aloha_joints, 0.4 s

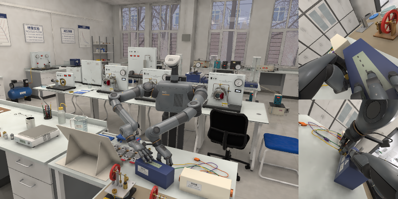R joints 53 65 -73 103 86 -21 -13, 603 -127 63, 14 19 -97, 56 80 24, 25, tips 58 103 74, 33 139 101, 6 151 104, -21 140 102. L joints 80 12 -83 44 -125 93 -58, 631 19 54, 4 0 -100, -34 -94 -2, 18, tips 13 -30 123, 25 -64 125, 6 -66 124, -14 -43 56. Torso joints 681. Base. Camera 1738 164 780, -94 -21 -26, -22 98 2
[1.405, 0.204, -1.449, 0.772, -2.179, 1.629, -1.016, 0.19, 0.013, -0.030, 0.123, 0.025, -0.064, 0.125, 0.006, -0.066, 0.124, -0.014, -0.043, 0.056, 0.930, 1.143, -1.275, 1.801, 1.501, -0.359, -0.231, 0.27, 0.058, 0.103, 0.074, 0.033, 0.139, 0.101, 0.006, 0.151, 0.104, -0.021, 0.140, 0.102, 0.681, 0.000, 0.000, 0.000]

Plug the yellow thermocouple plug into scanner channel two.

[1.407, 0.226, -1.452, 0.815, -2.174, 1.634, -1.014, 0.03, 0.022, -0.071, 0.102, 0.023, -0.041, 0.115, 0.006, -0.045, 0.114, -0.013, -0.043, 0.056, 0.987, 1.150, -1.273, 1.808, 1.536, -0.467, -0.223, 0.15, 0.058, 0.103, 0.075, 0.033, 0.137, 0.102, 0.006, 0.134, 0.118, -0.020, 0.137, 0.105, 0.681, 0.000, 0.000, -0.003]
